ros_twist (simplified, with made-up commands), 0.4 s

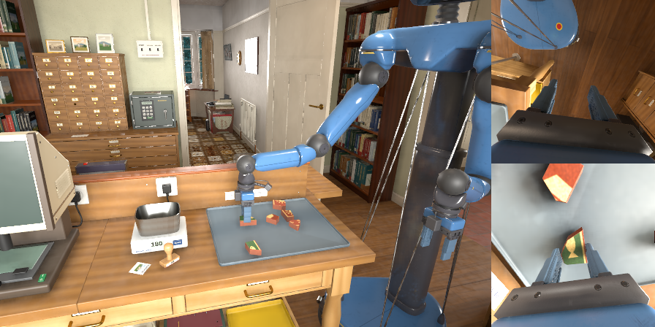R 632 -290 36, 0 0 -100, 34 94 0, 46. L 269 249 94, 0 0 -100, 18 98 0, 60. Base. Camera 1146 637 642, -45 -82 -34, -88 48 0

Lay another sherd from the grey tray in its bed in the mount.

right_twist: {linear: {x: -0.008, y: 0.000, z: 0.065}, angular: {x: 0.00, y: 0.00, z: 0.00}}
right_gripper: {position: 0.036}
left_twist: {linear: {x: 0.034, y: -0.065, z: -0.002}, angular: {x: -0.01, y: -0.03, z: 0.00}}
left_gripper: {position: 0.060}
cmd_vel: {linear: {x: 0.000, y: 0.000}, angular: {z: 0.000}}
